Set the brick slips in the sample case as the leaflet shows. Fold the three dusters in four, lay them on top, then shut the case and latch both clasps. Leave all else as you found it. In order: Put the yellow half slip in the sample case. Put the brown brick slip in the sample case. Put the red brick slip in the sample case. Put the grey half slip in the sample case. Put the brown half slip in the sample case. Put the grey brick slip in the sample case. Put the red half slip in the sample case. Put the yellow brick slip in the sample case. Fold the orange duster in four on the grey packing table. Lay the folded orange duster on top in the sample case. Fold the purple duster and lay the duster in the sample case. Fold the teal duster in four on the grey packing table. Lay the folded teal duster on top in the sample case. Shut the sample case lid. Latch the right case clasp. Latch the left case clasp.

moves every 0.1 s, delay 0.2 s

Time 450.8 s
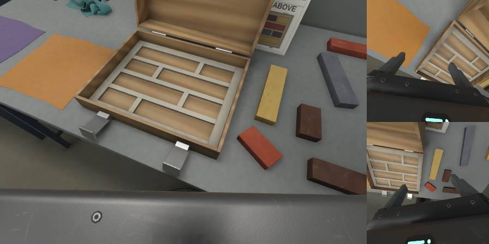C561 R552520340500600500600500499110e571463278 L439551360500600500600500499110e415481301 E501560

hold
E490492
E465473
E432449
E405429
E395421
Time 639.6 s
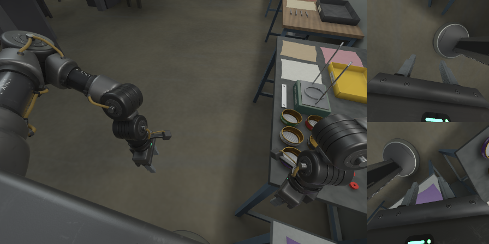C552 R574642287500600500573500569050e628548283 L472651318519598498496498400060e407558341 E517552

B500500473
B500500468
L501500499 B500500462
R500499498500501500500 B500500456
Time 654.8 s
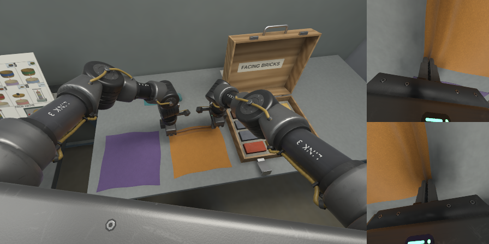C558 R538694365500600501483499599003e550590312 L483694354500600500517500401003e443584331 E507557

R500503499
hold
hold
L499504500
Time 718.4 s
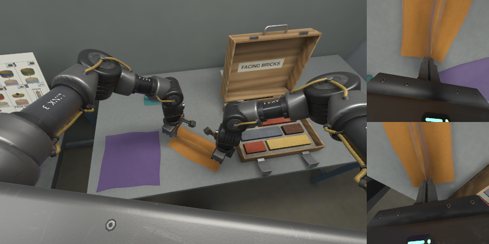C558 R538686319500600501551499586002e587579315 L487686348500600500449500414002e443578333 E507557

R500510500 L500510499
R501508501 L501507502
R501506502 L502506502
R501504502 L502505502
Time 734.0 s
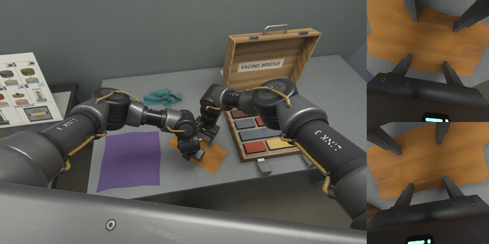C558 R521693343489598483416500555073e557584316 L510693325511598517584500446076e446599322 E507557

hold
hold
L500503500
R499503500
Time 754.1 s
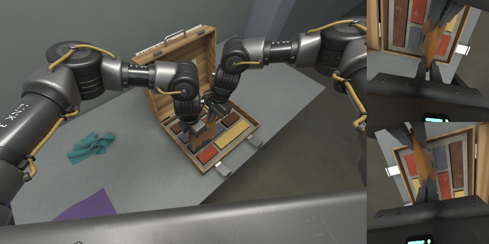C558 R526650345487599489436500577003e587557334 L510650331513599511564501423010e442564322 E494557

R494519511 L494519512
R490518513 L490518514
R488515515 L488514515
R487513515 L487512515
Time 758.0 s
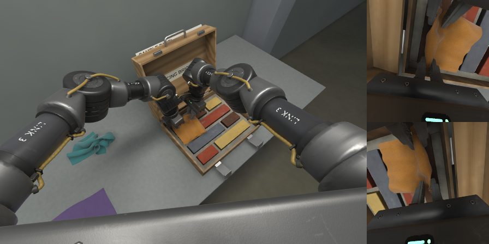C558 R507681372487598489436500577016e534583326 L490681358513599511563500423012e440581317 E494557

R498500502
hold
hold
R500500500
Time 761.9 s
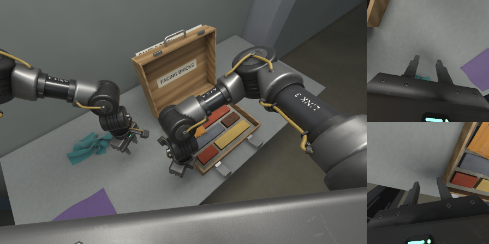C558 R498666300500600500538500592043e544573332 L445666322500600500462500408043e396560314 E494557

B500500502
B500500508
B500500518
B500500528
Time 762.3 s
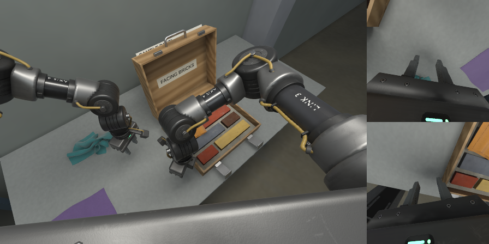C558 R498666300500600500538500592043e544573332 L445666322500600500462500407043e396560314 E494557

L498500499 B500500538
R498500499 B500500547
L498500499 B500500553
B500500560
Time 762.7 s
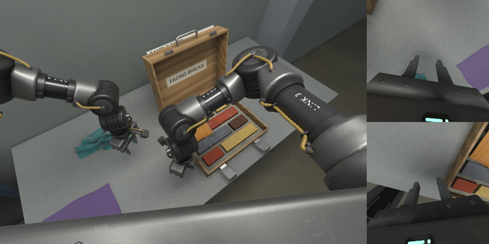C558 R498666300500600500538500592043e543573331 L445666322500600500462500407043e396560314 E494557

B500500566
R500499500500499500500 B500500571
B500500577
L499500499 B500500579
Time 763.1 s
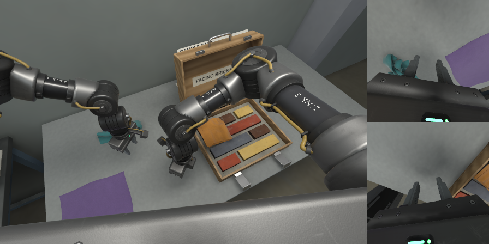C558 R498666300500600500538500592043e543573331 L445666322500600500462500407043e396560314 E494557

R499500499 B500500581
B500500582
B500500582
B500500580
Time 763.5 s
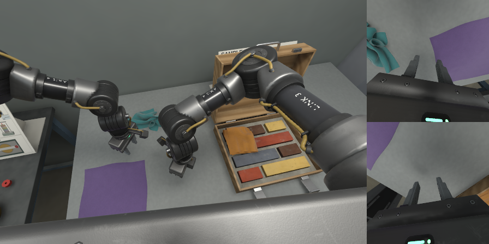C558 R498666300500600500537500593043e544573331 L445666322500600500462500407043e396560314 E494557

B499500578
B499500574
B500500569
B500500563
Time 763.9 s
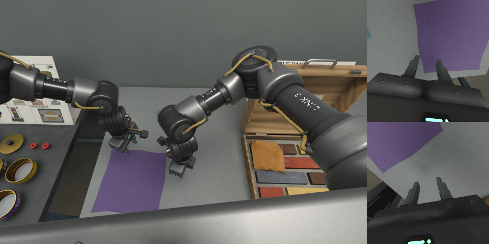C558 R498666300500600500537500593043e540573333 L445666322500600500462500407043e393560311 E494557

B500500556
B500500548
B500500539
R501500500 L502500500 B500500530
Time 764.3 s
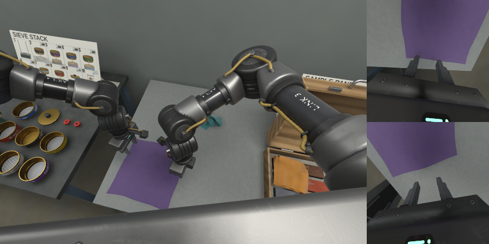C558 R498666300500600500537500593043e544573332 L445666322500600500462500407043e396560314 E494557

B500500522
R502500500 B500500512
R502500500500501500500 L501500501
hold
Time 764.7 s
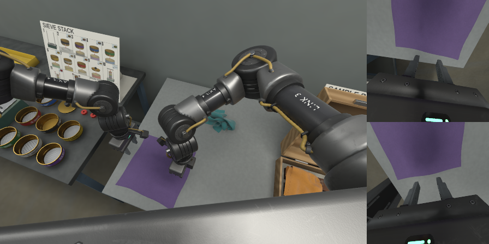C558 R498666300500600500537500593043e544573332 L445666322500600500462500407043e396561314 E494557

hold
hold
hold
E501501
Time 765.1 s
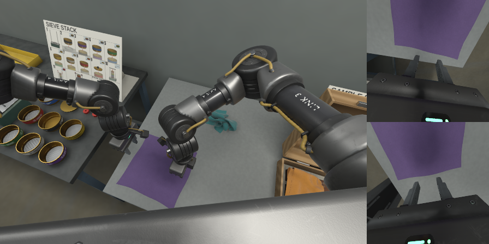C558 R498666300500600500538500592043e544573331 L445666322500600500462500407043e396561314 E494557

E513507
E533517
E547524
E543521
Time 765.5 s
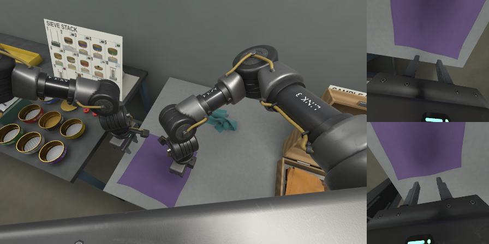C558 R499666300500600500539500592043e545573331 L446666323500600500461500408043e397560316 E495558

hold
hold
hold
hold
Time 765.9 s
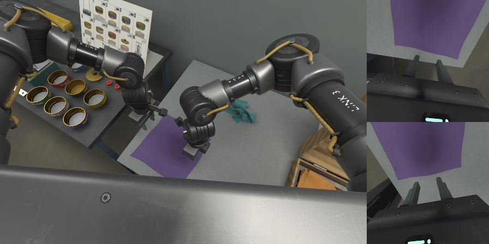C563 R511664301500600500554500584043e561572323 L463664332500600500446500416043e413559333 E505563

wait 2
R500501500 L500501500
R500505500 L500505499
R499510499 L500510498
R499516499 L500516498
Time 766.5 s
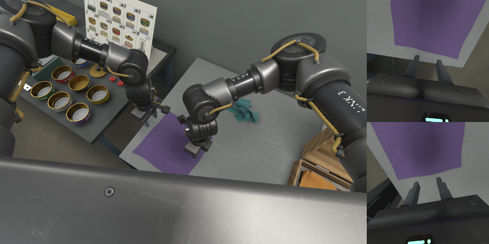C563 R512664301500600500556500583043e563572323 L464664333500600500445500417043e415559334 E506563

R498522499 L500522498
R499529499500499500500 L500529497
R498534499 L500533497
R499533499 L500533498
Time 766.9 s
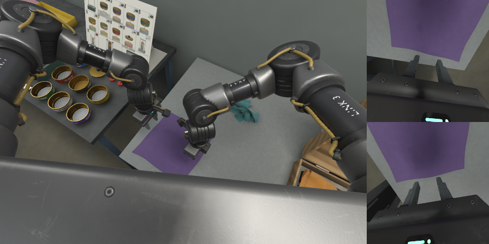C563 R511671301500600500556500583043e562576321 L464671332500600500445500417043e416564334 E506563

R499529499 L500529499
R500524500 L500524499e506515497
R500520500e499510495 L500519499
R500514500 L500514500
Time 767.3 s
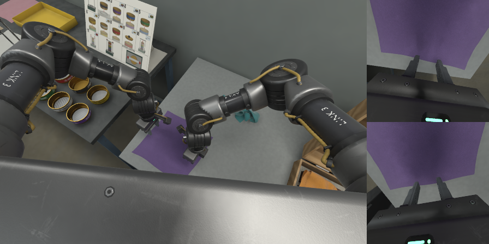C563 R511682300500600500555500584043e562586317 L464682331500600500445500417043e417574332 E506563

R500510499 L500510500
L500506500
R500501500
hold
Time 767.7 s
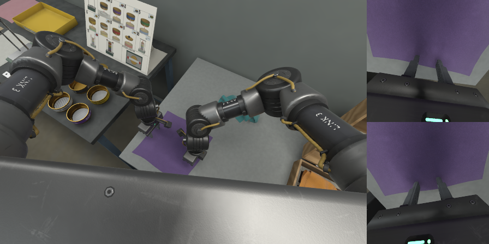C563 R511691300500600500555500584043e561590316 L464691331500600500445500417043e419578331 E506563

R500500500
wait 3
R500501500 L500501500
R500502500 L500502500
R500503500 L500503499
R500503500 L500503499
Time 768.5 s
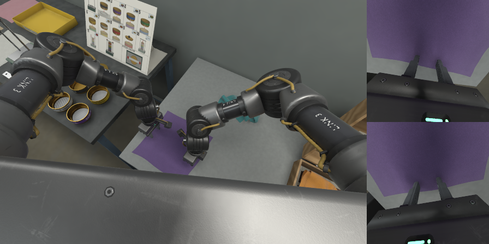C563 R511691300500600500555500584043e561590315 L464691331500600500445500417043e420578331 E506563

hold
R500502500500500500495 L500503500500499500495
R500503500
hold
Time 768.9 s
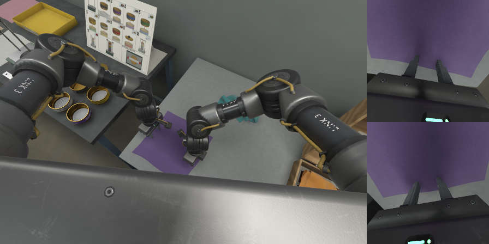C563 R511692300500600500555500584043e561591315 L464692331500600500445500417043e420579331 E506563

R500502500
L500502499
hold
R501502500500500500496 L500502500500500500496
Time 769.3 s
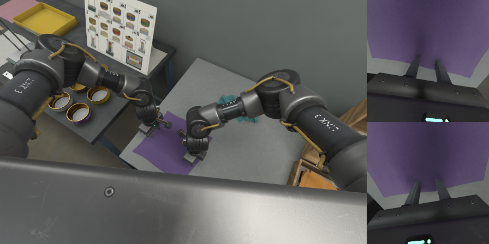C563 R511692301500600500555500584038e561591315 L464692332500600500446500416038e420579331 E506563

hold
L500503500
hold
R500502500500500500495 L500502500500500500495
hold
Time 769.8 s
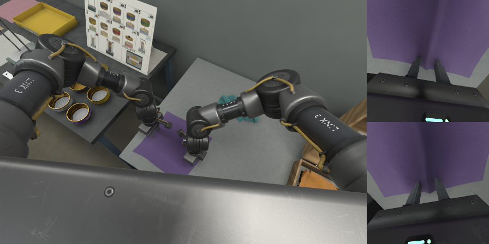C563 R511692301500600500555500584034e561591315 L464692331500600500445500416034e420579331 E506563

hold
L500503499
R501502500500500500496 L500503499499500499496
hold
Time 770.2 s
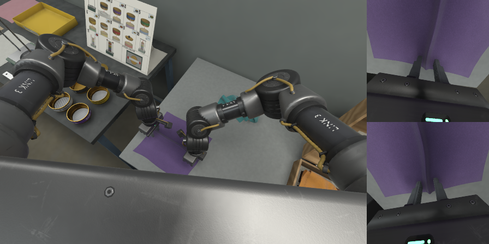C563 R511692300500600500555500584029e561591315 L464692331500600501445500416029e420579331 E506563

L500502500
R501503501
R501503501500500500495 L500503500500500500495
R501502501
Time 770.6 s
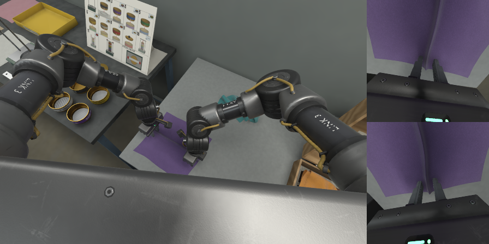C563 R511692300500600500555500584026e561591315 L464692331500600500445500416026e420579331 E506563

hold
L499502500
R500502500500501500496 L499502500500501500496
hold
R500503500500500500500 L500503500500500500500
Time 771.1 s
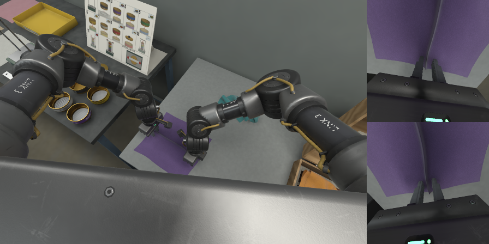C563 R511692301500600500554500584021e561591315 L464692331500600500446500416021e420579331 E506563

hold
R500502500500500500495 L500502500500500500495
hold
hold
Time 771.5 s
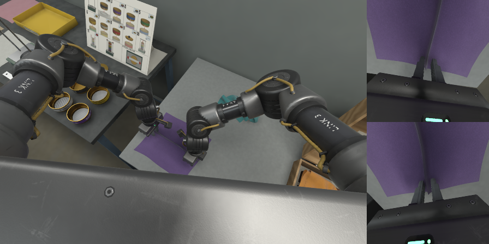C563 R511692301500600500555500584013e561591315 L464692332500600500445500416013e420579331 E506563

L500503499
R501502500500500500497 L500503499500500500497
R501503500500500500497 L500502500499500500505
R501503500500500500497 L500502500499500500509
R501502500 L500503500
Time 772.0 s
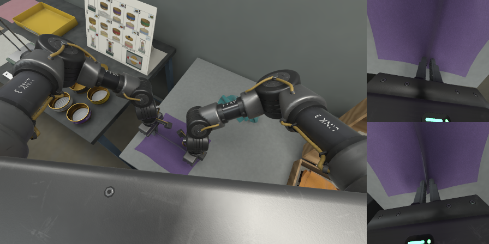C563 R511692301500600500555500584010e561591315 L464692331500600501445501416010e420579331 E506563

L500503499500500500497
hold
hold
L499502499500500500504
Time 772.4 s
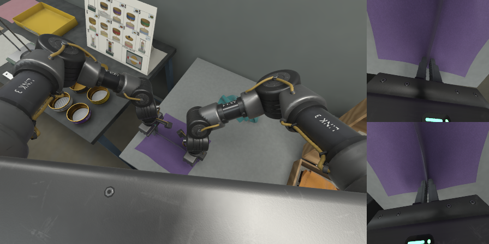C563 R511692300500600500555500584005e561591315 L464692331500600500445500416009e420579331 E506563

L499502499500500500495
hold
L499503500
hold
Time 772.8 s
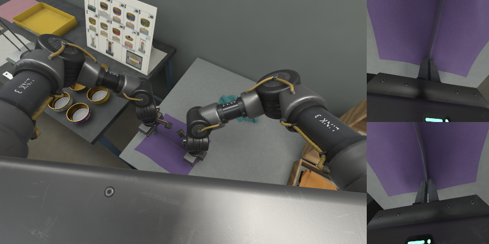C563 R511692300500600500555500584005e561591315 L464692331500600501445501416003e420579331 E506563

hold
R501503501
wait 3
R501502500
hold
L499502500
hold
hold
R501503500 L500503499
hold
hold
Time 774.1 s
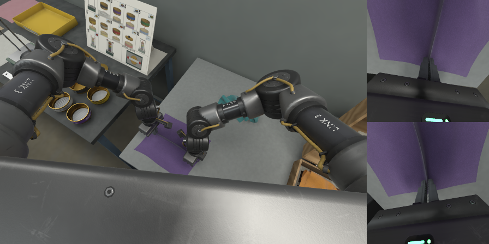C563 R511692300500600500555500584005e561591315 L464692331500600501445500416002e420579331 E506563

hold
R501502501
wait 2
L499502500
R500503500
L499503500
hold
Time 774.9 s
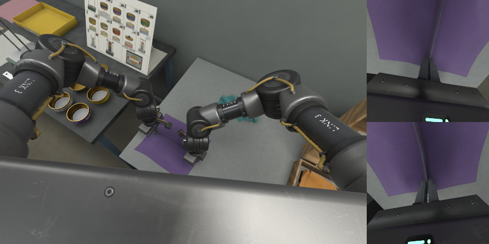C563 R511692300500600500555500584005e561591315 L464692331500600501445501416002e420579331 E506563

R501502500
hold
hold
R501503501
hold
hold
R500502501
hold
hold
R501503500
hold
hold
R501502501
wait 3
R500503500 L499502500
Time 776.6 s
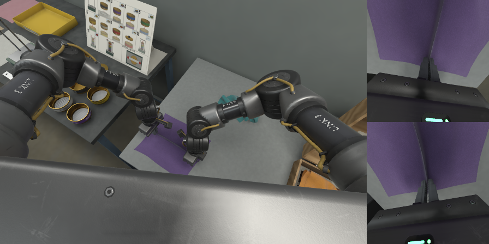C563 R511692300500600500555500584005e561591315 L464692332500600501445500416002e420579331 E506563

hold
L500503500
R501502501
hold
hold
hold
R500503500
hold
hold
R501502501
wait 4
R501498501 L499498500
R501494501 L499494500
R500487501500500500495 L500487500
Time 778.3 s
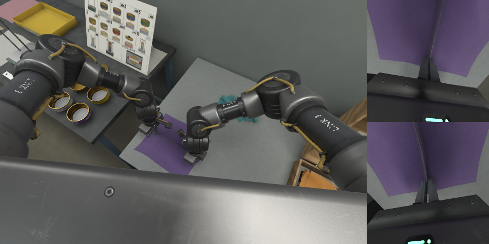C563 R511692301500600500555500584005e561591315 L464692332500600501445500416002e420579331 E506563

R500481499 L500481499
R500475499 L500475499
R500472500 L500472500499500500500
R500471500 L500470501
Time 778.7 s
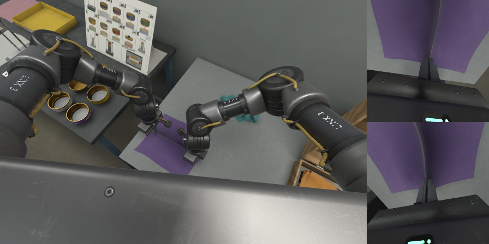C564 R511688300500600500555500584002e562588316 L464688331500600500445500417002e418576331 E506563

R500470500e499478509 L499470500
R500470500e499477509 L500470500
R500470500e496471510 L500470500
R500473499e494468509 L499473499e497478504
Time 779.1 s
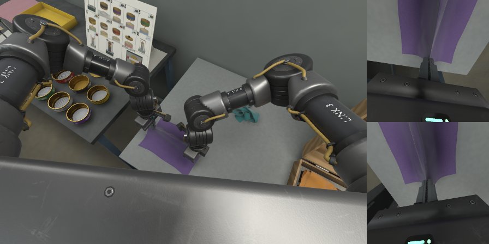C563 R511675300500600500555500584002e563581320 L464675331500600500445500417002e415568333 E506563

R500477500e495472507 L500476499e497481503
R500481500e498481505 L500480500e497484501
R500484500 L500484501e498488501
R500488500 L500488500e497489501
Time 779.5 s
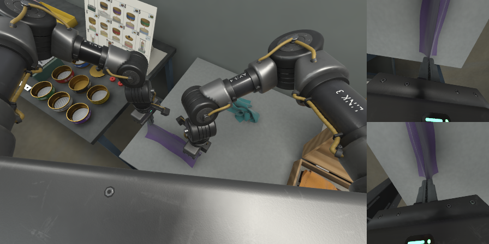C563 R511664301500600500555500584002e561569323 L464664331500600500445500416002e414559334 E506563

R500491500 L500492500e499491501
L500496499e498497500
R500498500 L500498500e499499500
Le499500500
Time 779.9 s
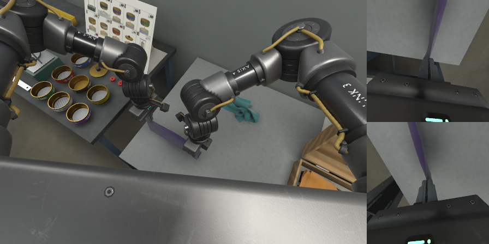C563 R511658300500600500555500584002e560564324 L464658331500600500445500416002e413555335 E506563

hold
hold
hold
hold
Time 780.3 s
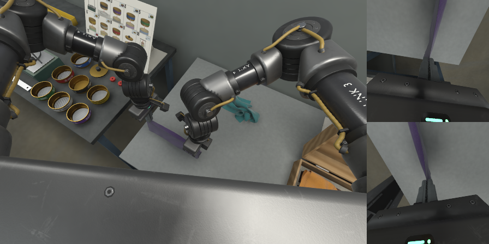C563 R511658301500600500555500584002e560564324 L464658331500600500445500416002e413555335 E506563

hold
hold
hold
hold
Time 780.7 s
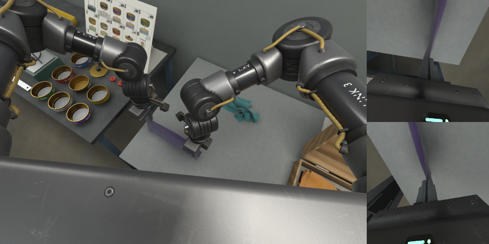C563 R511658301500600500555500584002e560564324 L464658331500600500445500416002e413555335 E506563

hold
hold
hold
hold
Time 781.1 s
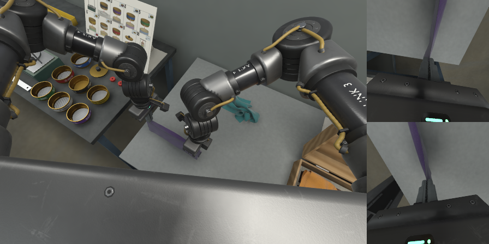C563 R511658301500600500555500584002e560564324 L464658331500600500445500416002e413555335 E506563

hold
hold
hold
R501502501 L501502501
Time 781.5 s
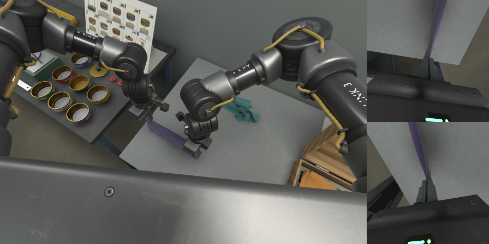C563 R511658301500600500555500584002e560564324 L464658331500600500445500416002e413555335 E506563

R503504503 L503504503
R505506505 L505506506
R506508507500501500500 L507508508
R507510510 L508511510
R508512512 L509512512
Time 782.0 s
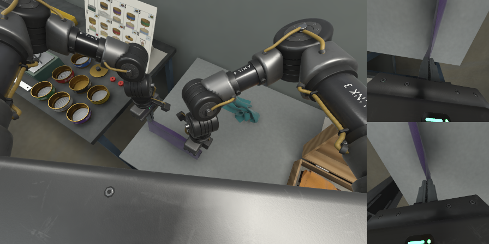C563 R512659302500600500555500584002e562565324 L465659333500600500445500416002e415556335 E506563

R509512513 L509512514501499499500
R510513513 L509512514
R509513513500500501500 L509513513
R509513513 L509513513
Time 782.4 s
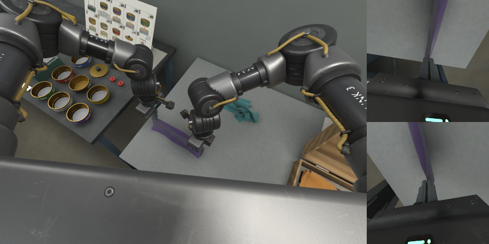C563 R515664306500600500555500583002e566568324 L468664337500600500445500416002e418559335 E506563

R509513513 L508513513
R509513513 L508513513
R509514512 L508514513
R508514512 L509514512
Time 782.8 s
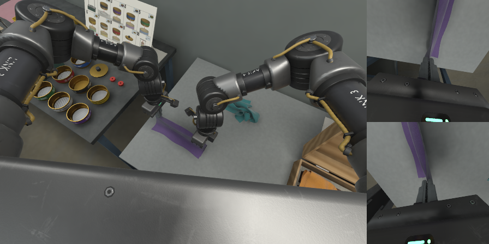C563 R518670312500600500555500583002e571571323 L472670343501600500446500416002e423564335 E506563

R508514512 L508514512
R509513513 L509513512e518507500
R509514513 L509514513
R508514512 L509513513
